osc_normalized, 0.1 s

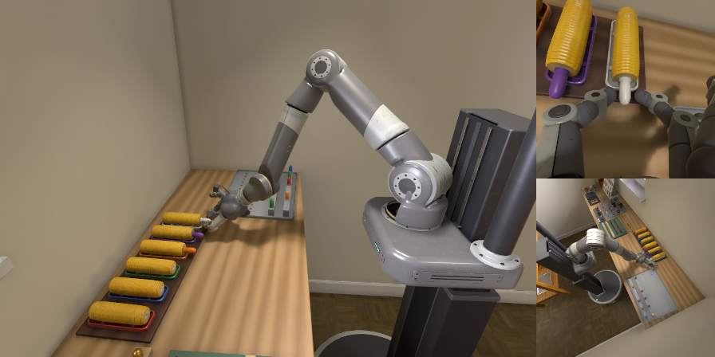R 670 -232 42, 75 -18 -63, -8 -98 19, 26, tips 0 -26 176, 30 113 166, 0 23 178, -30 114 166. Base. Camera 413 692 660, 4 -90 -43, -100 -4 1

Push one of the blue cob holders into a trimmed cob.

[-0.013, 0.005, 0.025, 0.000, 0.000, 0.000, 0.65, 0.000, 0.000, 0.000, 0.000, 0.018, -0.022, 0.000, 0.000, 0.000, 0.000, 0.010, -0.007, 0.000, 0.000, 0.000]
